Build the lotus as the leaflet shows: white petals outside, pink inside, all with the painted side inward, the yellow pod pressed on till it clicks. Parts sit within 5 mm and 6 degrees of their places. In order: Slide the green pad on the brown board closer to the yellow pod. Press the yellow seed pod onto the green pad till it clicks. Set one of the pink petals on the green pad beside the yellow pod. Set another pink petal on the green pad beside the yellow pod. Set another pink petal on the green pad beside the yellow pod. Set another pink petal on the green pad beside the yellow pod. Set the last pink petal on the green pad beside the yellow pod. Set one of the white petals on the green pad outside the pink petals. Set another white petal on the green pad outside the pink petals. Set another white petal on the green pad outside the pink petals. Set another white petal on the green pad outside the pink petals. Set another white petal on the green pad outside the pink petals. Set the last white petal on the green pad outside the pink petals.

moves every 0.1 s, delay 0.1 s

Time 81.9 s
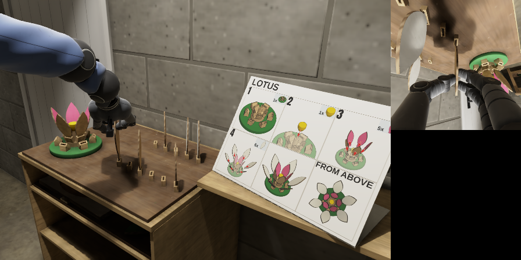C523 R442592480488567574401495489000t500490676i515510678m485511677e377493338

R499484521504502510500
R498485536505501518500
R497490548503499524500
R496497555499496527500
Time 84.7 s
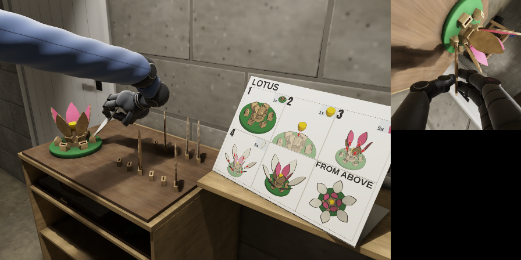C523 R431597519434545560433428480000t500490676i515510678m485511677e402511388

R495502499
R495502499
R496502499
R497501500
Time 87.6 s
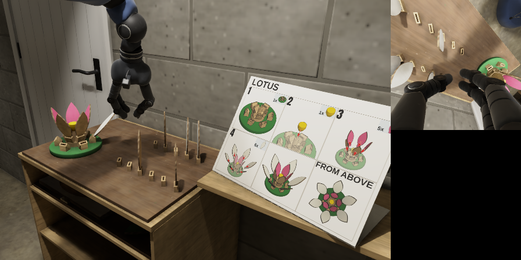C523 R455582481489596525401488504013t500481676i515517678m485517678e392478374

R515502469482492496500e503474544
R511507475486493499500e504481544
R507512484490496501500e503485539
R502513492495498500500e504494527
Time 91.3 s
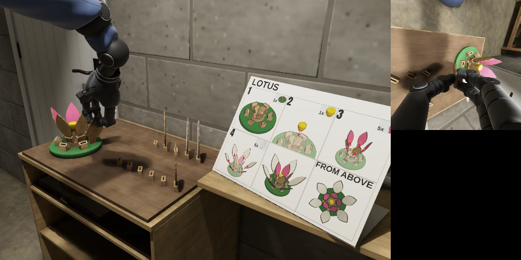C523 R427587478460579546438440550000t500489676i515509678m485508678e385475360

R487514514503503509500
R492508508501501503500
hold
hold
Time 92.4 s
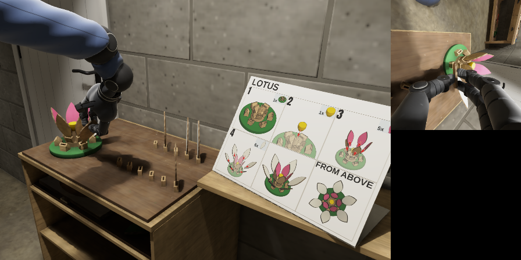C523 R422593485451569553453428550000t500489676i515509678m485508678e388489358

R498499501
hold
R497500502
R497501503
R497502503
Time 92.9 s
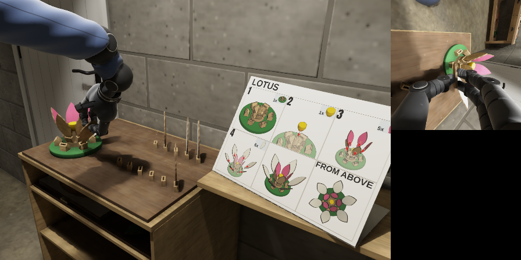C523 R422594485451569553453428550000t500489676i515509678m485508678e388489358

R497502503
R496502503
R496502503
R496503503
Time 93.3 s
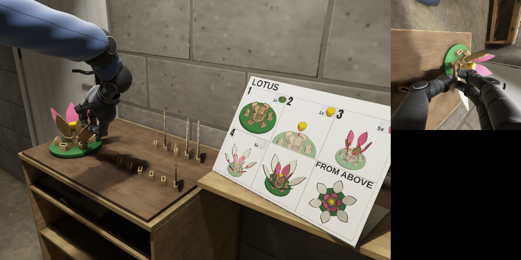C523 R421595486451569553453428550000t500489676i515509678m485508678e389490358

R497503503
R497502503
R496502504
R496502504
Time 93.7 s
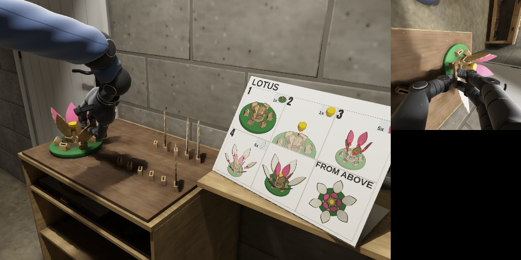C523 R420597487451569553453428550000t500489676i515509678m485508678e389492359

R496503503
R496503503
hold
hold
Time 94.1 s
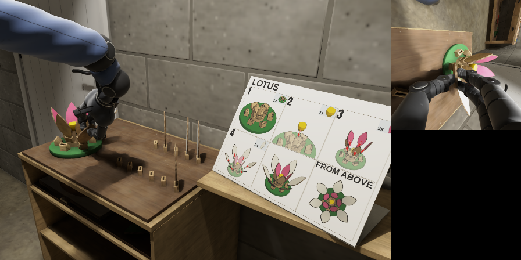C523 R419598488451569553453428550000t500489676i515509678m485508678e390493359

hold
R499500500t500516493i500487494m500486494
R500500500t500504499i500497499m500497499
Rt500499500i500501500m500501500
Rt500498500i500502500m500502500
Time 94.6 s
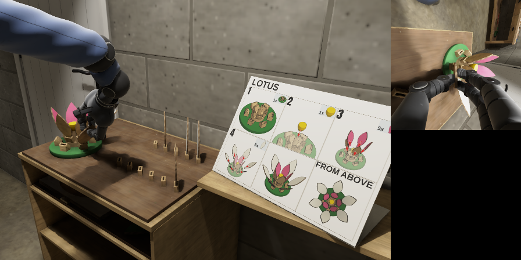C523 R419599488451569553453428550000t500488677i515509678m485509678e390493359

Rt500497499i500503499m500503499
Rt500495500i500506500m500506500
Rt500494500i500506500m500507500
R500497499t500497500m500505500
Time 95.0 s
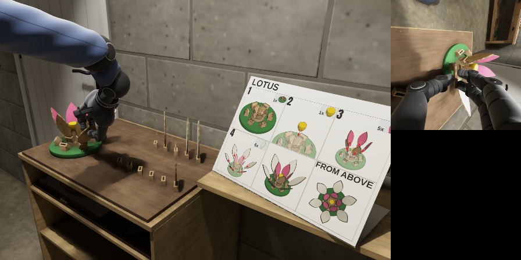C523 R419599488451569553453428550006t500484676i515513678m485513678e390493359

R504491494501499500500
R508485490
R511480486
R515477484499501500500
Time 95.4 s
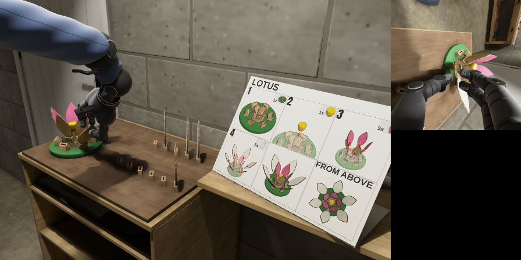C523 R421596486450569553452427549014t500481676i515517678m485517678e389491359

R520473483496505501500
R525470483491511502500
R531469486486519504500
R534470489482525506500
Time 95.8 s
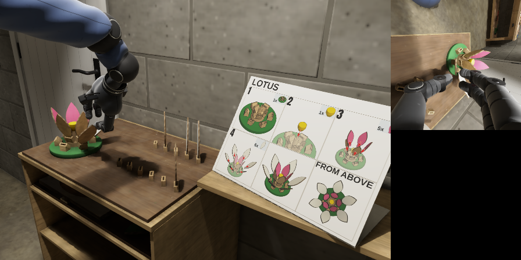C523 R430586478454571553458430557014t500481676i515517678m485518678e386483357

R536475493480528507500
R536480496480528507500
R536484499482529506500
R537487501483530505500
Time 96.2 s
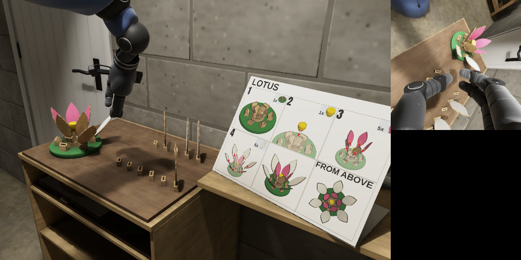C523 R445575474466581548492447584014t500481676i515517678m485518678e386476361

R537490502484531505500
R537493504485532504500
R538496506485533504500
R538498507486533503500
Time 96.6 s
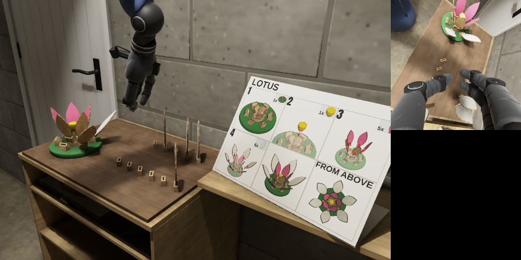C523 R462571474479589540535468588014t500481676i515517678m485518678e389474371

R538501509487533502500
R540503509488534502500
R540506510490535501500
R541510512490535500500
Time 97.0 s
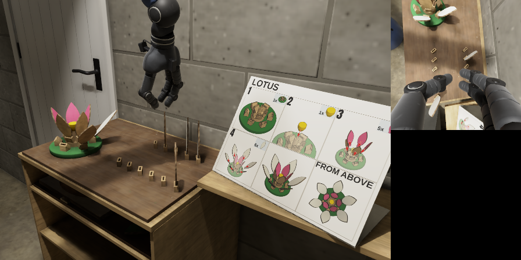C523 R479572477491595530574486566014t500481676i515517678m485518678e395476386

R541513513491534499500
R538517514492532499500
R532519513494527498500e509516553
R524520511495520498500e506514547
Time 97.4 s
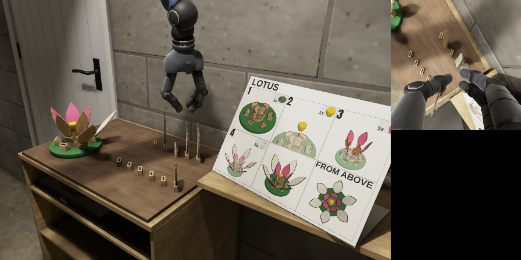C523 R499578482503598519598494520014t500481676i515517678m485518678e401483410

R514517506497512498500
R506514504499505498500
R501508501
hold
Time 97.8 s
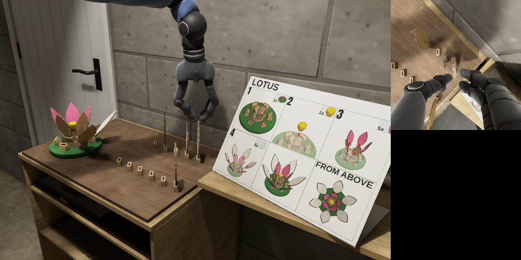C523 R505585484506599515600493505014t500481676i515517678m485518678e402486416

hold
hold
hold
hold
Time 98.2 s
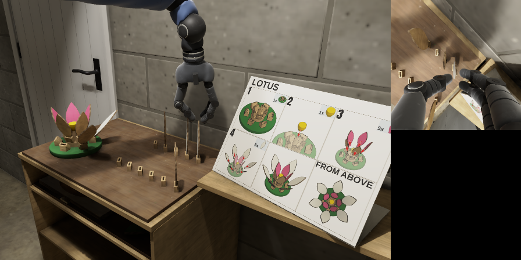C523 R505586485507599514600492505014t500481676i515517678m485518678e402487415

R498499499
hold
hold
R498499499
R498506500
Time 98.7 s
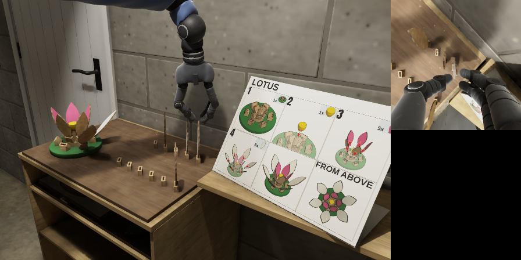C523 R505586484507599514600492505014t500481676i515517678m485518678e402487415

R499513502500500501500
R499518503
R499519503t500504500i500496500m500496500
R499516502i500495500m500495500
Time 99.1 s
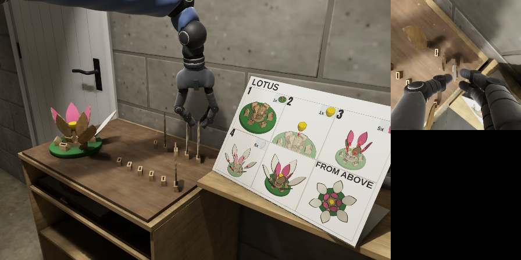C523 R505591485506599515600493505014t500481676i515517678m485518678e403490417

R499512502t500504500m500495500
Rt500504500i500495500m500495500
R498501500t500504500i500495500m500495500
R498498499t500504500i500495500m500495500
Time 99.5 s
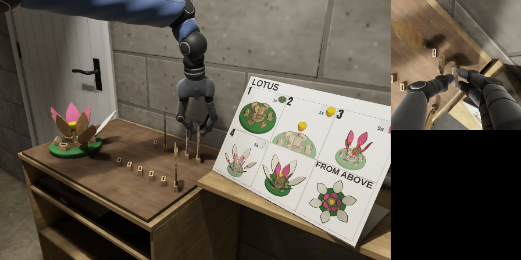C523 R505597486506599514600493505004t500486676i515512678m485512678e404493418

Rt500504498i500497498m500496498
Rt500513494i500490495m500490495
Rt500522488i500484491m500483491
R498497500t500524487i500482491m500482491
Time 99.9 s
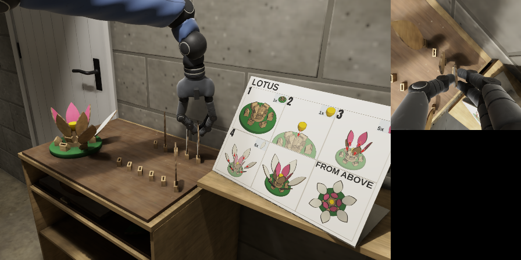C523 R505597486506599514600493505000t500488676i515510678m485509678e404493417

R498490500i500482491m500482491
R498481499i500482492
R498469499
R497459500
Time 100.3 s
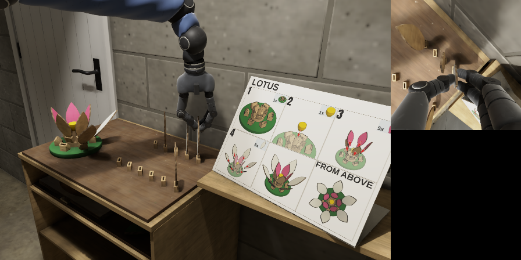C523 R505590486506599514600493505000t500489675i515509677m485509677e403489417

R495448502500498499500
R492441504500496497500
R486438509500492495500
R479440514499489493500e489467495
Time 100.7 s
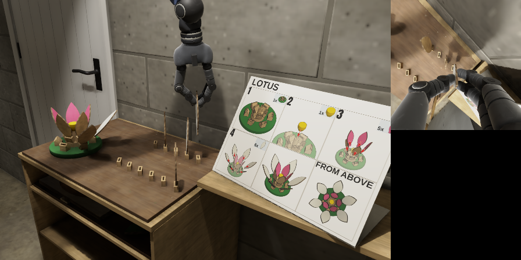C523 R504570487509599515599489509000t500489675i515509677m485509677e401481416

R469446520498484490500e483454489
R460454525497480489500e480453486
R451465529494477488500
R446477532492475488500
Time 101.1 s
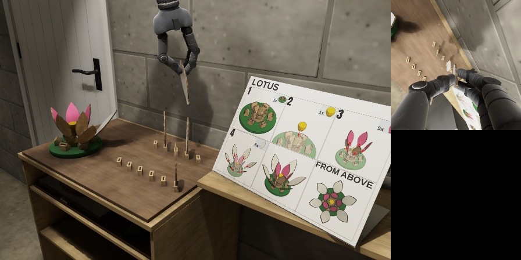C523 R487548498522597513589475538000t500489675i515509677m485509677e391457406

R444488533490474489500
R443494533489475490500
R441498532488475491500
R439501532486476492500
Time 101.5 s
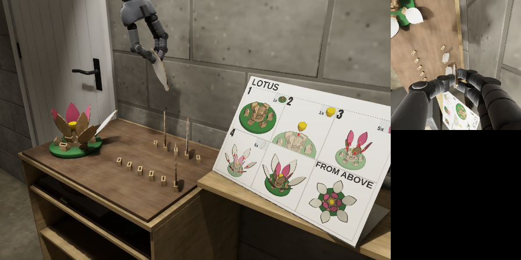C523 R467545510532594509567471568000t500489675i515509677m485509677e386448407

R439504530485477494500e490481536
R439508530484478496500e490484543
R441510529484479498500e491488547
R443511527483480499500
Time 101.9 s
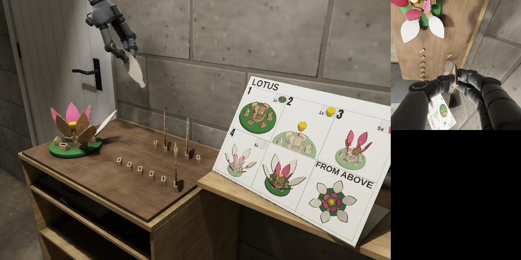C523 R442547523539592500538484591000t500489675i515509677m485509677e381438419

R446511524484481500500
R448511522484483501500
R451511520484484502500
R453511519485485502500
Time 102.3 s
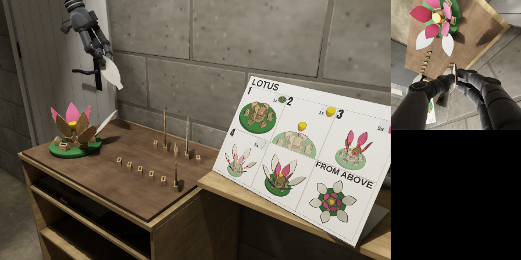C523 R420552533542590489512507599000t500489675i515509677m485509677e375434439

R454512518485486503500e484499552
R454513516485487504500e481499553
R455513516485487505500
R456514515485487506500
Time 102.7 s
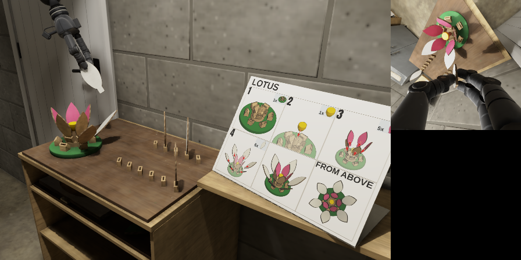C523 R401558540542588477491529595000t500489675i515509677m485509677e368431460

R456517514484487507500
R456519513484488508500
R457521511484488509500
R458525508483488510500
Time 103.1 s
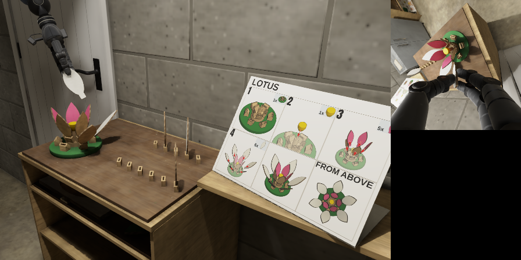C523 R382566546539585464470548582000t500489675i515509677m485509677e357433482

R462530504484489510500e468515554
R470534499486491510500e465513550
R482535492488493509500e476517539
R495534486492496507500e496523524
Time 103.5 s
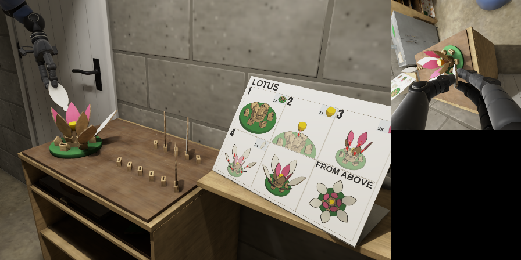C523 R368580547534580450452560563000t500489675i515509677m485509677e344437503

R506531483496498504500
R509523485
R507514489500500501500
R503505495
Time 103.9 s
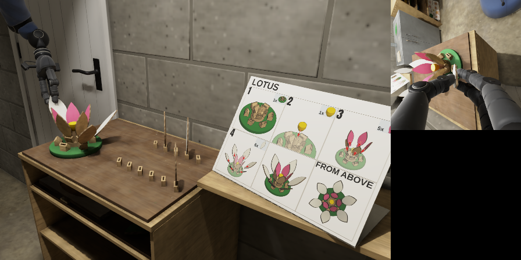C523 R370593541532578446447561558000t500489675i515509677m485509677e345445509

hold
R499498499
hold
hold
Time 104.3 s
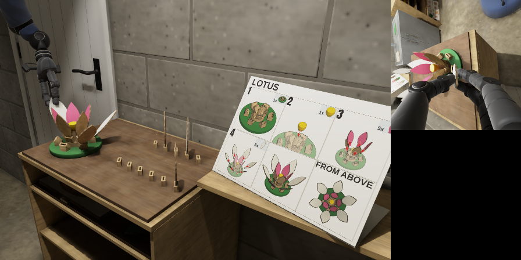C523 R370593541532578447447561558000t500489675i515509677m485509677e346446509

hold
R500498498
hold
hold
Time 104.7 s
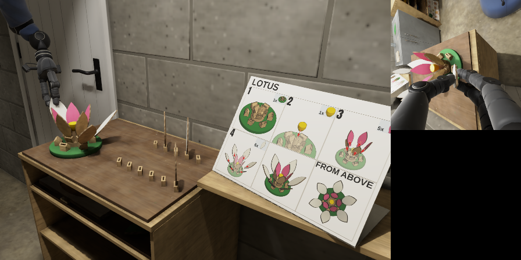C523 R371593541531578447447561558000t500489675i515509677m485509677e346446508

R499498498
hold
R500499497500501501500
R501500496
R502501496
R502501496
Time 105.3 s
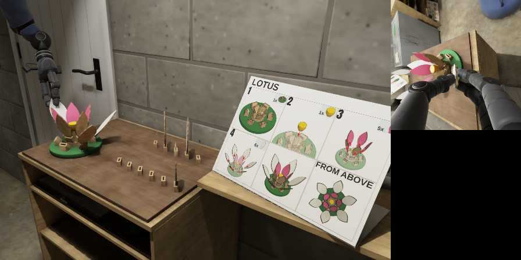C523 R371594540530579446446561559000t500489675i515509677m485509677e347446508

R501502496
R501502496
R501502497
R502502497
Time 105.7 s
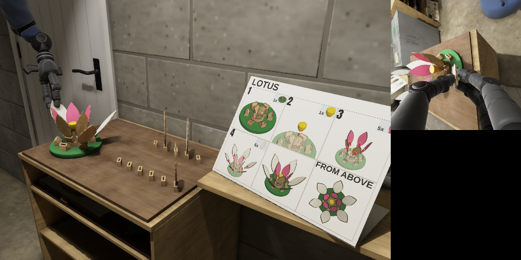C523 R372595539530579446447561559000t500489675i515509677m485509677e348447507

R502502496
R502502496
R501502496
R501502496
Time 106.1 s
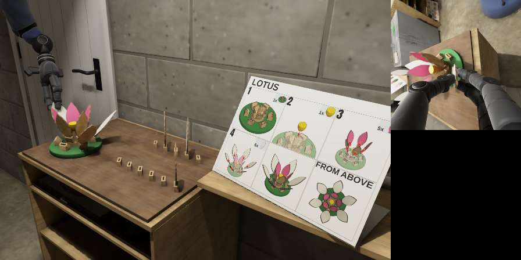C523 R373597538530579446446561559000t500489675i515509677m485509677e349447507

R501502496
hold
hold
hold
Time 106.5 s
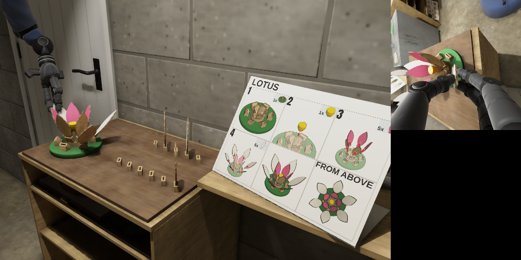C523 R374598537530579446446561559000t500489675i515509677m485509677e350448507

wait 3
R499498499
hold
hold
R498498499t500521489i500483492m500484492
R498498500t500510496i500492497m500492497
Rt500499500i500501500m500501500
Rt500498500i500502500m500502500
